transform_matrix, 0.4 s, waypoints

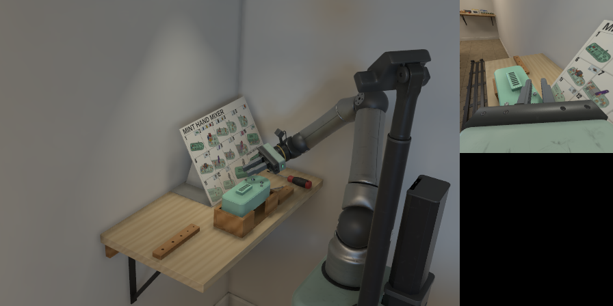R 501 -161 157, 47 83 -31, 88 -44 17, 19. Base. Camera -376 1331 1080, 48 -75 -44, -83 -55 4
matrix: -0.006 0.882 0.472 0.501 0.351 -0.440 0.827 -0.161 0.936 0.170 -0.307 0.157; gripper: 0.019
base: 0.000 0.000 0.000

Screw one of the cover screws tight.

matrix: -0.382 0.829 0.408 0.502 0.693 -0.034 0.720 -0.158 0.611 0.558 -0.561 0.164
